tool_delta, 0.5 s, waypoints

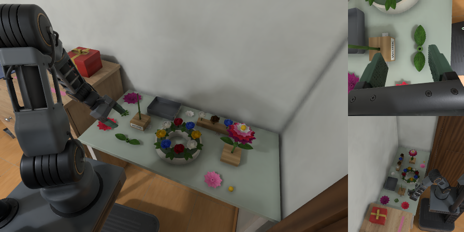R -224 571 574, 68 73 -2, -23 19 -95, 71. Camera 720, 3 69 72, 100 -5 0

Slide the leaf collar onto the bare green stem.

R493509565496505473499
